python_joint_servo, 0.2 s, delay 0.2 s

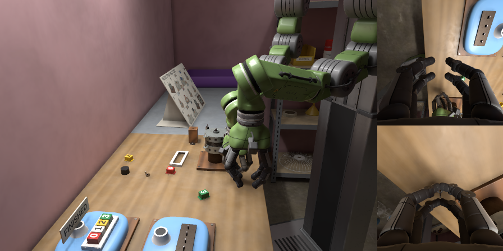R joints -41 5 51 29 145 110 -120, 418 97 36, -8 -7 -99, 58 -82 1, 0, tips 18 -6 145, 18 5 145, -18 4 144, -18 -4 145. L joints 20 -10 75 39 131 133 -90, 501 350 176, 0 0 -100, 93 -36 0, 20, tips 18 18 147, 18 -18 147, -18 -18 147, -18 18 147. Torso joints 798. Base. Camera 768 906 563, -20 -91 -37, -97 23 -4
right.servo_j([-0.716, 0.080, 0.888, 0.508, 2.523, 1.925, -2.092])
right.gripper.move(0.000)
right.move_thumb(0.018, -0.006, 0.145)
right.move_index(0.018, 0.005, 0.145)
right.move_middle(-0.018, 0.004, 0.144)
right.move_ring(-0.018, -0.004, 0.145)
left.servo_j([0.346, -0.167, 1.318, 0.687, 2.290, 2.318, -1.567])
left.gripper.move(0.020)
left.move_thumb(0.018, 0.018, 0.147)
left.move_index(0.018, -0.018, 0.147)
left.move_middle(-0.018, -0.018, 0.147)
left.move_ring(-0.018, 0.018, 0.147)
torso.move(0.798)
base.move(0.000, 0.000, 0.000)

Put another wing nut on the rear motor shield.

right.servo_j([-0.717, -0.009, 1.142, 0.509, 2.369, 2.179, -2.241])
right.move_thumb(0.019, 0.034, 0.111)
right.move_index(0.018, -0.048, 0.088)
right.move_middle(-0.018, -0.045, 0.091)
right.move_ring(-0.018, 0.045, 0.091)
